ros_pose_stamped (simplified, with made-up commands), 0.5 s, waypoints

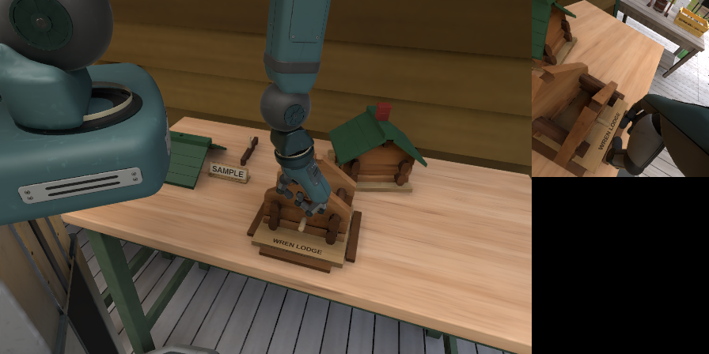R 374 28 954, -18 45 -87, 65 -61 -45, 9, tips 17 30 107, 18 64 108, 7 43 74. Base. Camera 132 -428 1375, 30 76 -57, 93 -35 2
pose: {position: {x: 0.3741, y: 0.0277, z: 0.9541}, orientation: {x: -0.897, y: -0.365, z: 0.001, w: 0.252}}
gripper: {position: 0.0090}
thumb: {thumb_x: 0.0172, thumb_y: 0.0297, thumb_z: 0.1066}
index: {index_x: 0.0177, index_y: 0.0641, index_z: 0.1082}
middle: {middle_x: 0.0065, middle_y: 0.0434, middle_z: 0.0737}
base: {forward: 0.0000, left: 0.0000, turn_left: 0.000}

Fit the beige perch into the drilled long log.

pose: {position: {x: 0.3742, y: 0.0287, z: 0.9693}, orientation: {x: -0.896, y: -0.365, z: 0.002, w: 0.252}}
gripper: {position: 0.0089}
thumb: {thumb_x: 0.0182, thumb_y: 0.0297, thumb_z: 0.1066}
index: {index_x: 0.0177, index_y: 0.0639, index_z: 0.1082}
middle: {middle_x: 0.0065, middle_y: 0.0435, middle_z: 0.0735}
